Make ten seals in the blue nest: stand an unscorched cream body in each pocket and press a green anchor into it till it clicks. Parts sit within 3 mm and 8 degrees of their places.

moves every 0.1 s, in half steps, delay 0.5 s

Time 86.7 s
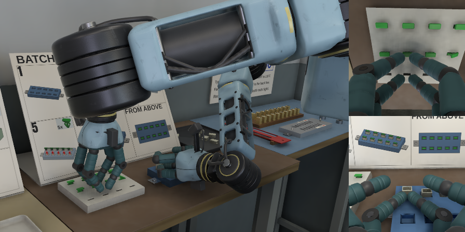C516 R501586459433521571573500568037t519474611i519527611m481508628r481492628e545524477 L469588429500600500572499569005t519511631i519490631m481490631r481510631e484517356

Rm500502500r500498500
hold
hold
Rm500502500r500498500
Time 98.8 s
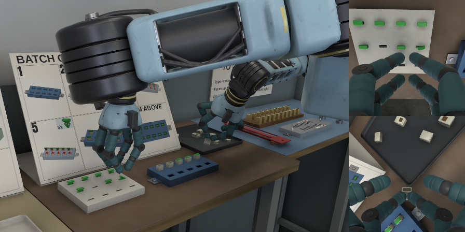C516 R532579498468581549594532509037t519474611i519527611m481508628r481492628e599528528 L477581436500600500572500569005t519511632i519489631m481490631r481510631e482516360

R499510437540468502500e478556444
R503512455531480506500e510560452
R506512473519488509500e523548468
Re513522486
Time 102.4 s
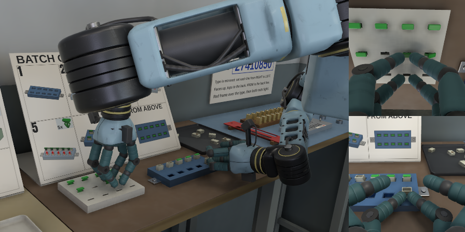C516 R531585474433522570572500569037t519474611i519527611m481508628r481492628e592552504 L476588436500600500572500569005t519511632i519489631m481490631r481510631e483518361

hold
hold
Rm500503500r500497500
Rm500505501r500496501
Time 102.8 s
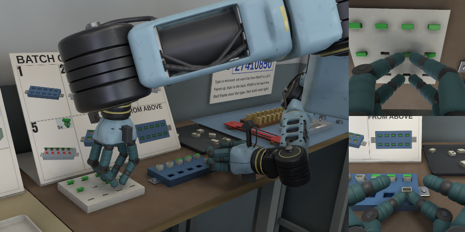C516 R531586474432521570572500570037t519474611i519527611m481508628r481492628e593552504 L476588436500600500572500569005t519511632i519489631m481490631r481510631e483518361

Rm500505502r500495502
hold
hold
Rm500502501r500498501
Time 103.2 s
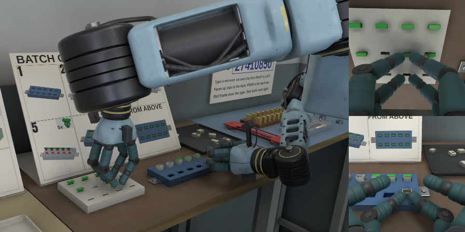C516 R531586474432521570572500570037t519474611i519527611m481510628r481490628e593552504 L476588436500600500572500569005t519511632i519489631m481490631r481510631e483518361

Rm500502501r500498501
hold
hold
R503482512494502496500 Lt500494500i500504501m500505500r500495500
R502466525485506496500
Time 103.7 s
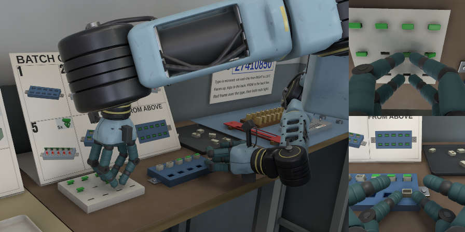C516 R531586474432521570572500570037t519474611i519527611m481515630r481484630e593552504 L476588436500600500572500569005t519511632i519489631m481490631r481510631e483518361

R506458543457516507500 Li500505500m500505500r500495500
R509464557432528525500 Lt500497498i500503498m500503498r500497498
R513472566416542538500 Lt500495497i500507496m500507496r500493496
R517480569412550544500 Lt500492495i500512493m500512493r500488493
R517486569413556546500
R516492567416562547500 Li500512494
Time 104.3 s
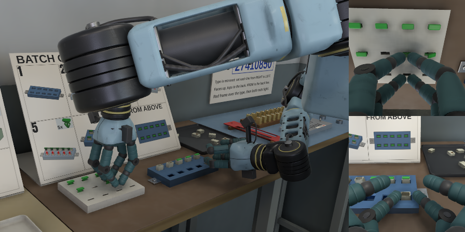C516 R532582476434527570573503568037t519474611i519527611m481516631r481484631e595549508 L476588436500600500572500569000t519507632i519491632m481493631r481507631e483518361

R517496565419566546500 L501494497
R516498563422572542500 L501488497
R515500561426576541500 L501480497
R512502558427580538500 L502476499
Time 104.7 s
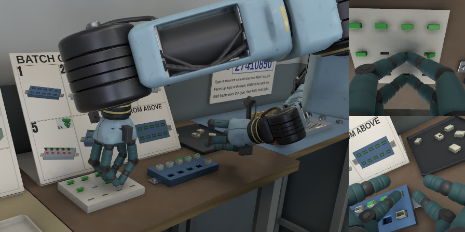C516 R533579486441545567580540544037t519474611i519527611m481516631r481484631e604546514 L476588436500600500572500569000t519507631i519492631m481494630r481506630e483518361

R510502554431584536500 L502478499
R510502553434588535500 L503480501
R507502551440592532500 L505480502
R504504550443596529500 L511476506
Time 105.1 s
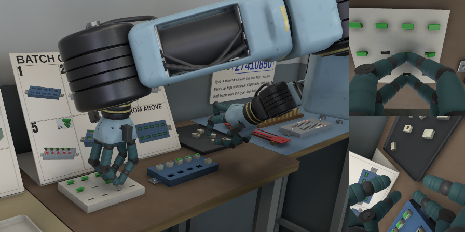C516 R536578497451562561571569486037t519474611i519527611m481516631r481484631e615540519 L476587436500600500572500569000t519507631i519492631m481494630r481506630e483518361

R500504550448598527500 L522474517
R496502547451600523500 L536472528
R495502548455604522500 L550474540
R490502548459606520500 L559478546
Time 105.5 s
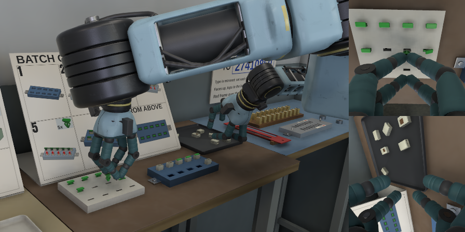C516 R538579507464577552534563430037t519474611i519527611m481516631r481484631e621536521 L476584436500600500572500569000t519507631i519492631m481494630r481506630e483516360

R486504549463608516500 L564482553
R483504551469608513500 L566486552
R479504553472610510500 L567490554
R476506551475612508500 L566494552
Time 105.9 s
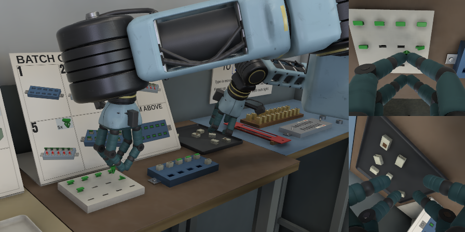C516 R538580515478588542478537410037t519474611i519527611m481516631r481484631e622537520 L479580438500600500572500569000t519507631i519492631m481494630r481506630e482515362

R471508554480612504500 L566496552502502499500
R468512557486612502500 L566500552
R464516559491612504500 L563504549e522516560
R463520555499610507500 L556508544e523518553
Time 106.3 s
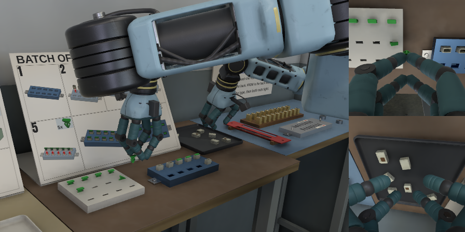C516 R536581525493596528419511442037t519474611i519527611m481516631r481484631e613545514 L490576448500600499572500569000t519506631i519492631m481494630r481506630e483516374

R468518547504592509500 L542512532
R473514533508568508500 L528512519
R485508520507540506500 L517510508
hold
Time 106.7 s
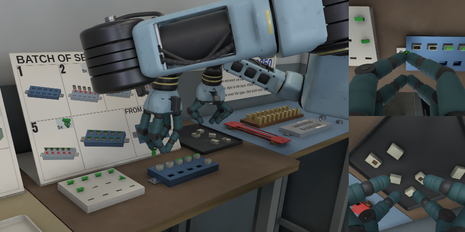C516 R531584535506599516400505504037t519474611i519527611m481516631r481484631e599549510 L501576457500600500573500569000t519506631i519492631m481494630r481506630e486517384

hold
hold
hold
hold
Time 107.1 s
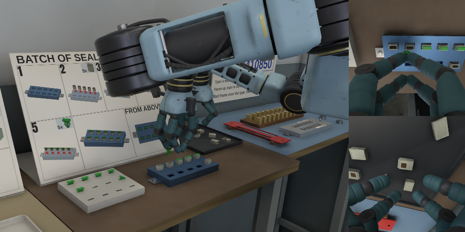C516 R526587542509599511415502553037t519474611i519527611m481516631r481484631e590549508 L508578463500600500573500569000t519506631i519492631m481494630r481506630e488520389

hold
R498498496 L498498496
hold
hold
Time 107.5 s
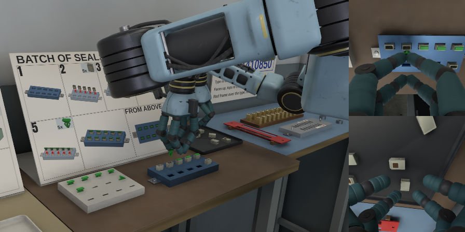C516 R525587543509599513418500557037t519474611i519527611m481516631r481484631e590549508 L509578463500600500573500569000t519506631i519492631m481494630r481506630e489520389

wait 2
R503508497500510500500 L501510497t500488494i500518490m500517491r500484491
R502518495500520500500 L503520497t500485492i500522487m500520488r500480488
R502522495500520500500 L503524497m500521488
R500520496 L501518497i500523487r500480488
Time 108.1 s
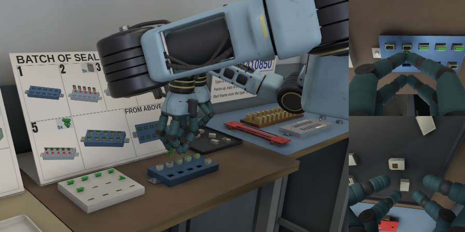C516 R525587543509599513418500557037t519474611i519527611m481516631r481484631e590549508 L508578463500600500573500569000t519506631i519492631m481494630r481506630e488520389

R500516496 L501512497501500502500
R501510497 L501510497
L501510497
L501510497
R501500497
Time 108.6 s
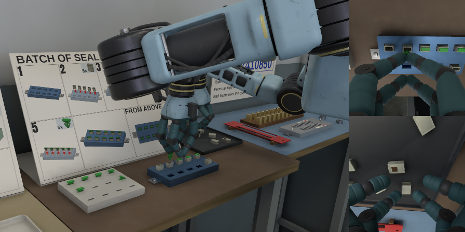C516 R525590543510599512423500564037t519474611i519527611m481516631r481484631e589550506 L509581463500600500573500569000t519506631i519492631m481495630r481505630e489521389

hold
hold
hold
L502508499
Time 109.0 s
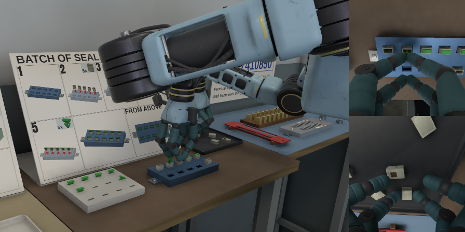C516 R525592543510599512424500565037t519474611i519527611m481516631r481484631e589550506 L509583463500600500573500569000t519506631i519492631m481495630r481505630e489522389

L502514499499500498500
L502520499
L502518499
hold
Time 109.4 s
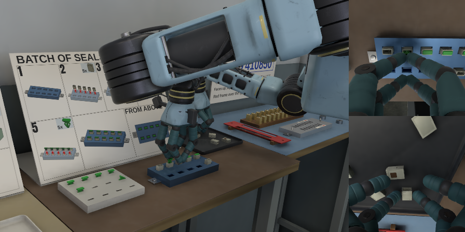C516 R525592543510599512424500565037t519474611i519527611m481516631r481484631e589550506 L509584463500600500573500569000t519506631i519492631m481495630r481505630e489522389

L501510497
hold
hold
Rm500491497r500509497
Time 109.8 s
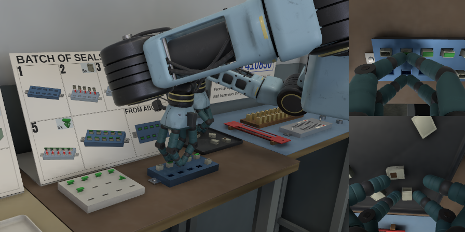C516 R525592543510599512424500565037t519474611i519527611m481516631r481484631e589550506 L509586463500600500573500569000t519506631i519492631m481495630r481505630e490523390

hold
Rm500491497r500509497
Rm500492497r500508497
Rm500493497r500508497
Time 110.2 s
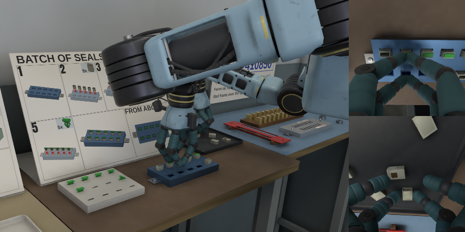C516 R525592542510599512424500565037t519474611i519527611m481516631r481484631e589550506 L509586463500600500573500569000t519506630i519492631m481495630r481505630e490523390

Rm500493497r500508496
hold
Rm500492497
hold
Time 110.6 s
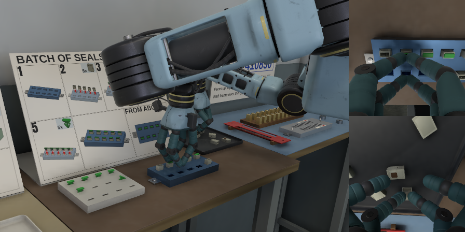C516 R525592542510599512424500565037t519474611i519527611m481508628r481492628e589550506 L509586463500600500573500569000t519506630i519492631m481495630r481505630e490523390

hold
Rm500495498r500505498 L501502497t500487493i500521488m500518489r500482489
R502502499 L501494497t500493497i500512494m500509495r500491495
L502486499t500501500i500502499m500499500r500501500
R503498497 L501480497t500504500i500498500m500495501r500505501
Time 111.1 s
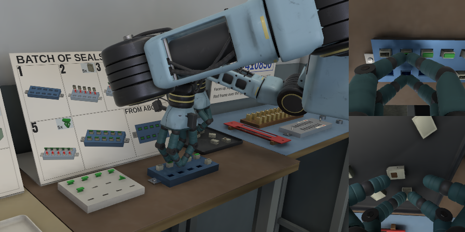C516 R525592542510599512424500565037t519474611i519527611m481508628r481492628e589550506 L509586463500600500573500569000t519506630i519492631m481495630r481505630e490523390

R511486480 L497478497t500505500i500497500
R520472461500494500500m500497499r500503499 L491480493t500503501i500497501r500503501
R529466440502466499500 L479482487
R532466427501432497500 L467482479
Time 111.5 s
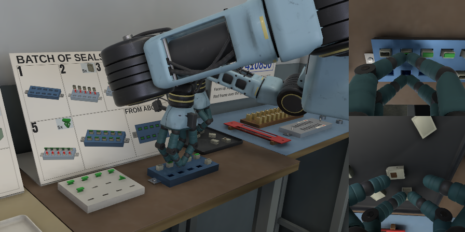C516 R525592543510599512424500565037t519474611i519527611m481508628r481492628e589550506 L509586463500600500573500569000t519506630i519492631m481494630r481506630e490523390

R531472421503406497500 L454484474
R530478422507396495500 L448486470
R528484427508392494500 L443490468
R526488430511392491500 L443492468
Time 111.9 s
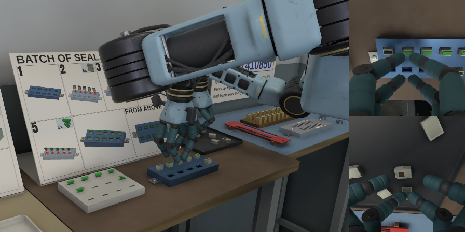C516 R528589538509599513421499561037t519474611i519527611m481508629r481492628e593552505 L507582463500600500573500569005t519511631i519489631m481490631r481510631e489521389

R526490434512392488500 L443494468
R523492438516392487500 L443494468
R519492444518392486500 L441496469
R518492446522394484500 L441496469
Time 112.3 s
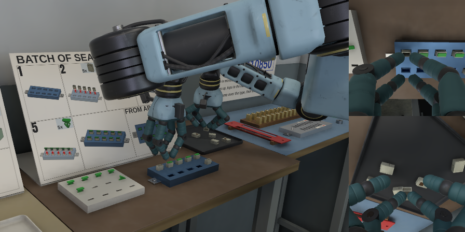C516 R532585525501598521400499508037t519474611i519527611m481508629r481492628e605552507 L499580459501600500573500569006t519511631i519489631m481490631r481510631e486519383

R514492451525394483500 L443498468
R510494452526396480500 L443500468
R507494456530398478500 L442502466
R503492457532400478500 L443504468
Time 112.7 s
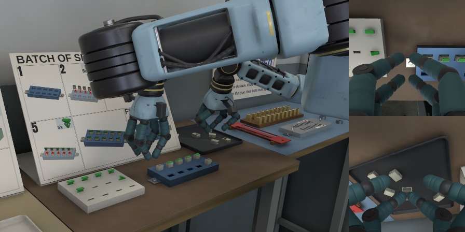C516 R536583516494596527411507455037t519474611i519527611m481508629r481492628e612549511 L490579454501600500573500569006t519511631i519489631m481490631r481510631e485518379

R500492459535402476500 L446508471
R497492458536402473500 L454510474
R493492457540404472500 L465512480
R491490458544406470500 L478512485
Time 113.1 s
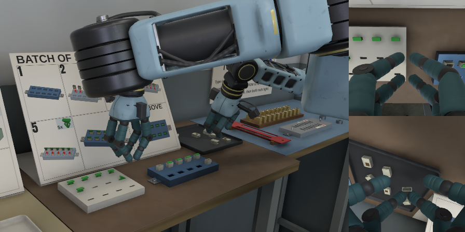C516 R537582508484592535455524414037t519474611i519527611m481508629r481492628e616543517 L480579449501600500573500569006t519511631i519489631m481490631r481510631e483516373

R487490455546408469500 L490510491
R485490454548410469500
R481490451549414468500
R479490452553416466500
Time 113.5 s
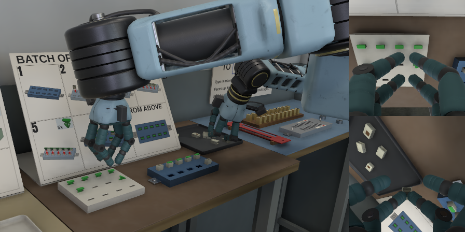C516 R537580501473586543520548415037t519474611i519527611m481508629r481492628e614538521 L470581444501600500573500569006t519511631i519489631m481490631r481510631e483516369

R478492449556418463500
R477492447558420462500
R477494442560422461500
R477496442561426461500
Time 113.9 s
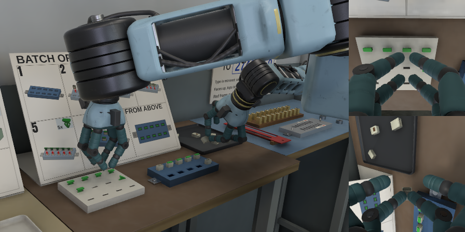C516 R534579494465580548562558448037t519474611i519527611m481508629r481492628e609538521 L469582443501600500573500569006t519511631i519489631m481490631r481510631e483516369

R479500441564428462500
R479504441567432463500e442522457
R484510442563442469500e481550441
R488516446556456478500e505560437
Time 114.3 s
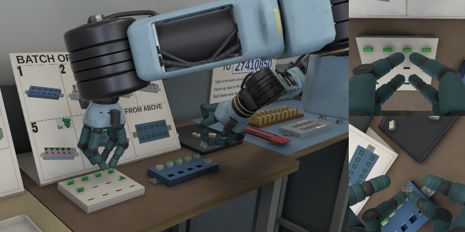C516 R530577486456572555587550504037t519474611i519527611m481508629r481492628e598539520 L469582443500600500573500569006t519511631i519489631m481490631r481510631e483516369

R496516460542472491500e510544452
R501516476525484502500
R503512488511494506500
R502506495
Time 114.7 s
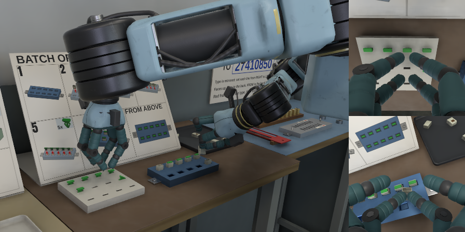C516 R525578475446559560580514558037t519474611i519527611m481508629r481492628e584543512 L469582443500600500573500569006t519511631i519489631m481490631r481510631e483516369

hold
hold
hold
hold
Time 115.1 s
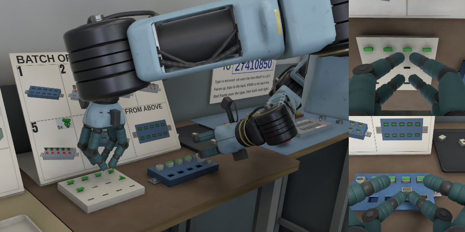C516 R524580470440549564573499569037t519474611i519527611m481508629r481492628e585548506 L469582443500600500573500569006t519511631i519489631m481490631r481510631e483516369

R503500501 L503498501
R503502503
hold
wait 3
R499502498498500496500 L504510498
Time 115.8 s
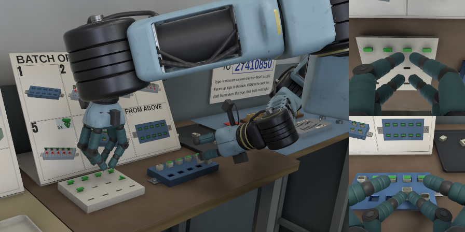C516 R524580470440548564573500569037t519474611i519527611m481508629r481492628e585549505 L469582443500600500573500569006t519511631i519489631m481490631r481510631e483516369

R497506499496502495500 L506522498
R496510502496502495500 L504528498
R497510503 L502524499
R501510502503500503500 L502518499
R502508499508500509500 L504512498
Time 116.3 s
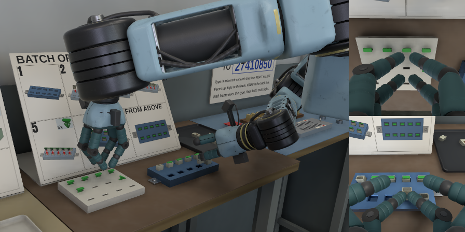C516 R525581470440548564573500569037t519474611i519527611m481508629r481492628e585549506 L469582443500600500573500569006t519511631i519489631m481490631r481510631e483516369

R506508493519498518500
R509510492526500526500e510522472 L502502499
R512510488532500530500e521530463 L502500499
R512510488530500529500e528532460
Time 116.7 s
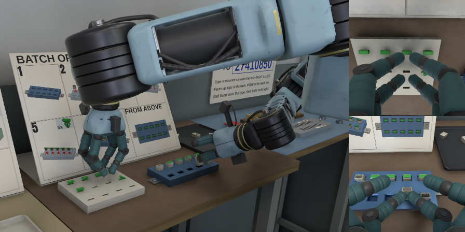C516 R524582470441550563573499568037t519474611i519527611m481508629r481492628e585549505 L469586443501600500573500569006t519511631i519489631m481490631r481510631e483518369

R511510491525498524500e522524469
R508510492518498516500e513516479
hold
R503502497504500505500
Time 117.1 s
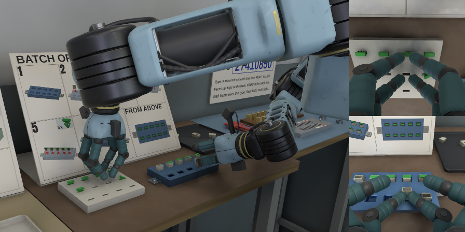C516 R524584470437539567573500568037t519474611i519527611m481508629r481492628e585550503 L469588443500600500573500569006t519511631i519489631m481490631r481510631e483518369

Li500501500
hold
hold
hold
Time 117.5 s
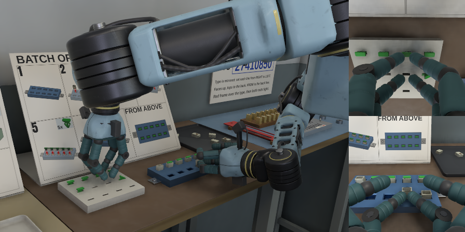C516 R526585468433519572573500568037t519474611i519527611m481508629r481492628e589555497 L469588443500600500573500569006t519511631i519489631m481490631r481510631e483518369

Rm500502500r500498500
hold
hold
Rm500502500r500497500 Li500500499
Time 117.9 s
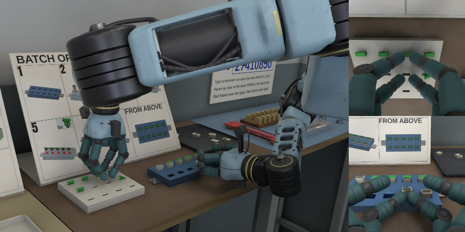C516 R526585468433516572573500568037t519474611i519527611m481508629r481492628e589555497 L469588443500600500573500569005t519511632i519489631m481490631r481510631e483518369

Rm500504501r500496501
Rm500505502r500495502
hold
Rm500504501r500497501 Li500500501
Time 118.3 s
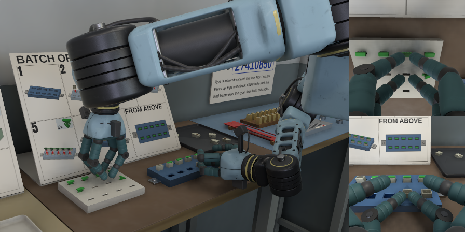C516 R526585468433516572573500568037t519474611i519527611m481509629r481491628e589555497 L469588443500600500573500569005t519511632i519490631m481490631r481510631e483518369

Rm500503501r500497501
hold
hold
hold
R503498501 L502500499
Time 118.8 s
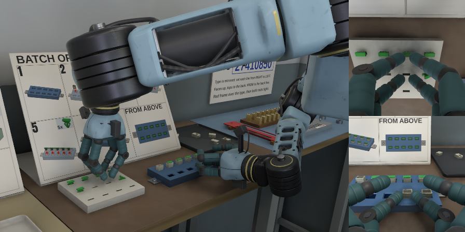C516 R526585468433516572573500568037t519474611i519527611m481514630r481486630e589555497 L469588443500600500573500569005t519511632i519490630m481490631r481510631e483518369

R503490501e501490502 Le502496506
R503478501e501478502 L502502499i500500499e505490507
R502468499e500466500 Le506482508
R502462499e500460500 Le508478509
